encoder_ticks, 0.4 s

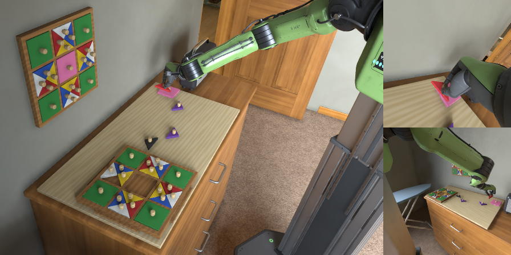R joints -18 56 69 -64 122, 262 -725 88, 11 -35 -93, -29 -91 30, 3, tips 15 33 125, 16 58 126, 6 44 72, -10 40 64. Torso joints 877. Base. Camera 918 288 802, -50 -61 -61, -82 56 11
1844,2682,2828,1325,3440,3,15,33,125,16,58,126,6,44,72,-10,40,64,877,0,0,2048

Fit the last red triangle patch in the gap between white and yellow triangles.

2024,2596,2814,1096,3416,0,15,36,124,16,55,125,6,44,73,-10,40,64,877,0,0,2048
